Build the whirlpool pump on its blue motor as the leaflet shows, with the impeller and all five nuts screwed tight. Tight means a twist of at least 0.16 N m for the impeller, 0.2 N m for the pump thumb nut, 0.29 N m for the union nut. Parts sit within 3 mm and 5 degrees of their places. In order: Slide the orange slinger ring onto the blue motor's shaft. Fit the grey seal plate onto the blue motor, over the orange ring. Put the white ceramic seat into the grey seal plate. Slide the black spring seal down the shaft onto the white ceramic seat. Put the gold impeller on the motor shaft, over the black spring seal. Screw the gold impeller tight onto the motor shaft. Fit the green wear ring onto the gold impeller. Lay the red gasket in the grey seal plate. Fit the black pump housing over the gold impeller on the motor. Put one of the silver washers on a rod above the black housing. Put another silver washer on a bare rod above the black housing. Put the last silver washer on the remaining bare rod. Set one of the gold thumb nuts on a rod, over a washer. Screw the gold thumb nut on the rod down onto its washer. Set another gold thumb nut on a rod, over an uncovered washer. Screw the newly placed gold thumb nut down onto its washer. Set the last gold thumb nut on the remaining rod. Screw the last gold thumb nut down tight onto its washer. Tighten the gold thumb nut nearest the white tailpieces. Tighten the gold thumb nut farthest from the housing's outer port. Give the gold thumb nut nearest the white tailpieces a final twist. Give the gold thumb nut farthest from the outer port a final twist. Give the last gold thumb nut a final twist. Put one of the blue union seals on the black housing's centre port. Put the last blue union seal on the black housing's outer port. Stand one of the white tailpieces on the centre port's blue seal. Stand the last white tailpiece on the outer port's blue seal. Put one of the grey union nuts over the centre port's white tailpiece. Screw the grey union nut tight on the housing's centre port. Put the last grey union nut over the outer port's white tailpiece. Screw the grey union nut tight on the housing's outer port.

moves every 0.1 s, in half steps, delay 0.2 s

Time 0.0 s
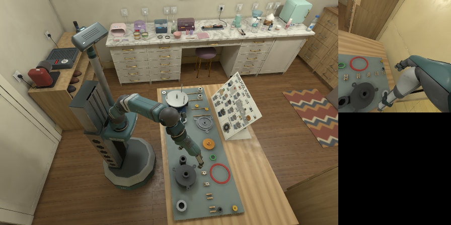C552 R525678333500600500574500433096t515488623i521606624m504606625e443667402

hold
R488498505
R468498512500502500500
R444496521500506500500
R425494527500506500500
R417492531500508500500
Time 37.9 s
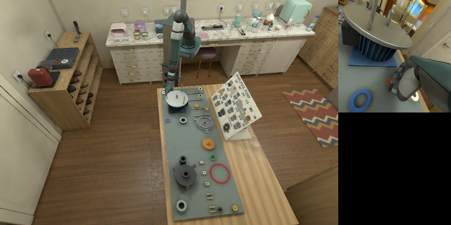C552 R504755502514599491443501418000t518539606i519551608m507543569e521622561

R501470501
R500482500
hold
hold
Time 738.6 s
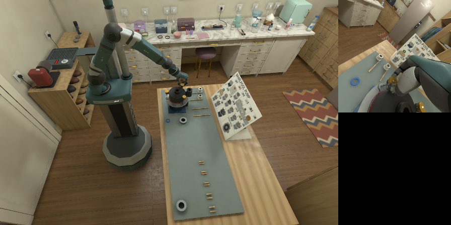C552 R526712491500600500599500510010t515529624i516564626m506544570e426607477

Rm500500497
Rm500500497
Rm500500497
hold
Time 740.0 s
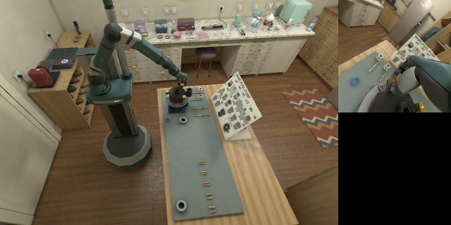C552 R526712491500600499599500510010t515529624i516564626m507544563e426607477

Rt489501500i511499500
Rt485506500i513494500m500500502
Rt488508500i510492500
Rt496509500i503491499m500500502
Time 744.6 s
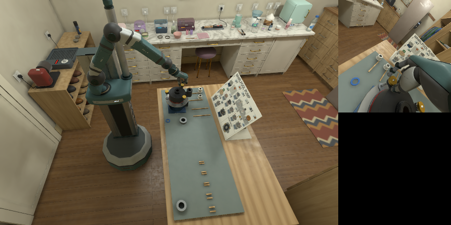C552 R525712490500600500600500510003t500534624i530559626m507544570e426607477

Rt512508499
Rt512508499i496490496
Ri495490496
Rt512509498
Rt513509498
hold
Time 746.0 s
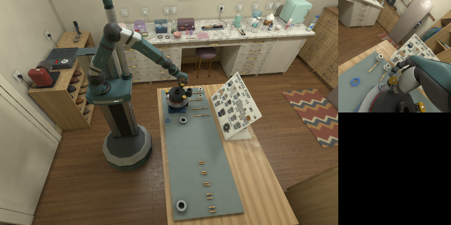C552 R525712491500600500599500510009t506530625i527564626m507544570e426607477

Ri503497500
Rt500505499i500495499
Rt506509499i495491498
Rt511514498i492487496
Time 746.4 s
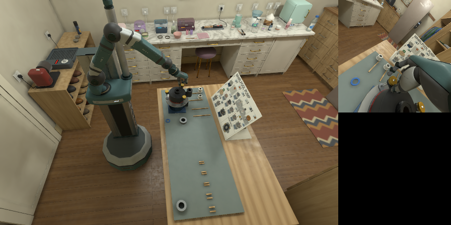C552 R525712490500600500600500510006t499532625i532562626m507544570e426607477

Rt513509499
Ri495491497
hold
hold
hold
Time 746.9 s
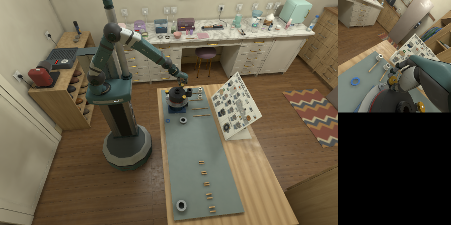C552 R525712490500600500599500510001t502535624i528558626m507544570e426607477

Rt512509499
Ri495490497
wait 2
Rt508513497i496488496
Rt502508498i499494498
Rt496500499i502502499
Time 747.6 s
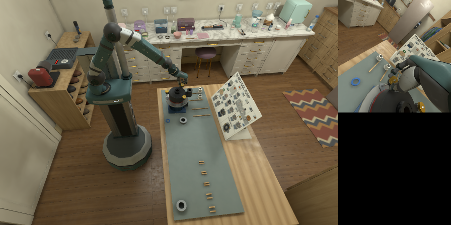C552 R525712491500600500599500510004t506533625i526559626m507544570e426607477

Rt495497499i504505500
Rt498496499i501506500
Rt503494499i496507500
Rt508493500i490506500
Rt511494500i489504500
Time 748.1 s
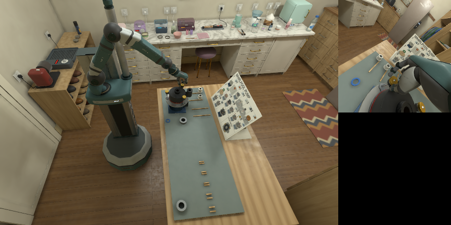C552 R525712491500600500600500510007t504531624i528563626m507544570e426607477

Rt499501500i501499500
R500500500t502499501i497500500m500500503
Rt503499501i497501500m500500505
Rt506497501
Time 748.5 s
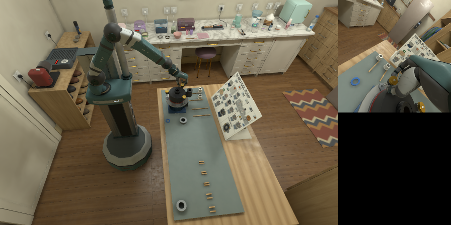C552 R525712490500600500600500510015t512526624i519568626m507544570e426607477

Rt505496500i497502499
R500500500
R500498500t502497500i499501500
Rt500499500
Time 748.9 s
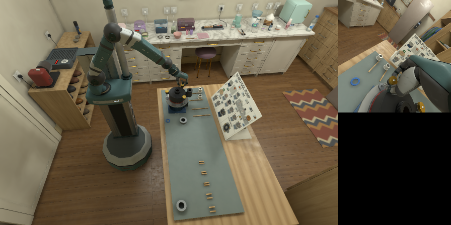C552 R526712490500600500600500510017t515525625i516569626m507544574e426607477

Rt499501500
hold
Rt499501500
Rt499505500i500494500
Rt499505500
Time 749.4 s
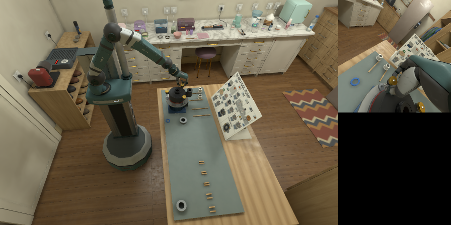C552 R526712490501600500600500510019t516523625i515570626m507544575e426607477

Rt499505500i500493500
Rt500505500i500499500
Rt500505500i500499499
Rt501500500i500496499
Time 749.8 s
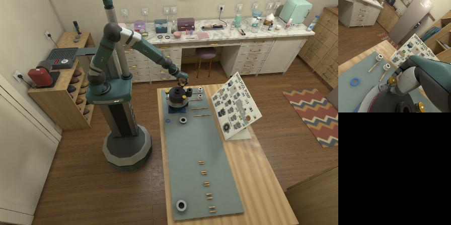C552 R526712490501600500600499510012t515528625i515567626m507544575e426607477

Rt500504499i501489498m500500499
Rt501509497i502485496m500500497
Rt501513496i503483495
Rm500500497
Rm500500497
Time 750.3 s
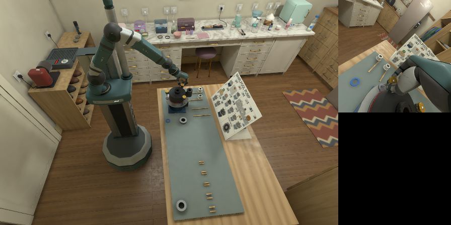C552 R526712491501600500600499510010t515530625i515566626m507544574e426607477

Rm500500497
Rm500500497
hold
Rm500500497
hold
Rm500500497
hold
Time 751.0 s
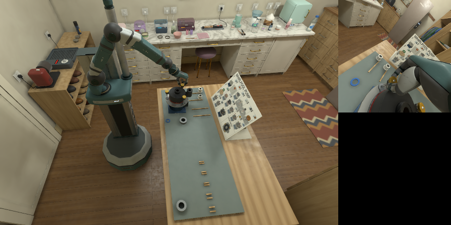C552 R526712491501600500600499510009t515531624i516565626m507544567e426607477

Rm500500497
hold
hold
hold
hold
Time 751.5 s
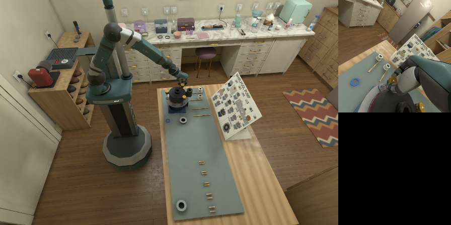C552 R526712491501600500600499510009t515531624i516565626m507544563e426607477

Rt501510497i501490497m500500501
Rt500498500i500502500m500500502
Rt499495500i501505500m500500503
Rt495496500i505503500
Rt489500500i510499500m500500502
Rt486505500i513495500m500500502
Rt488507500i512493500
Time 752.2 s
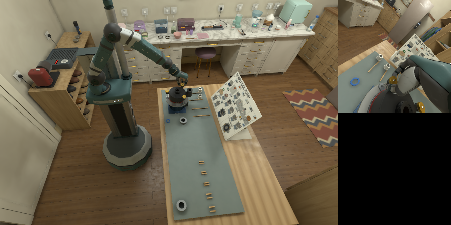C552 R526712490501600500600499510014t514527624i517569626m507544565e426607477

Rt496509500i504492499m500500502
Rt505512499i497488498
Rt511514498i493486496
Rt513510499i494490497m500500501
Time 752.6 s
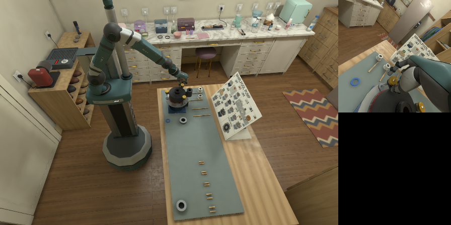C552 R526712490501600500600500510005t500533624i531562626m507544568e426607477

hold
Rt513509498i494492497
Rt513510497i494491496
Rt513512496i494491496
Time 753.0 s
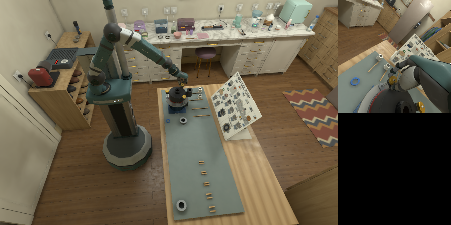C552 R525712490501600500600500510001t502535625i528558625m507544569e426607477

R501500499t511513496i494491496
Rt511514495i494490496m500500501
Rt512514495
Rt507513495
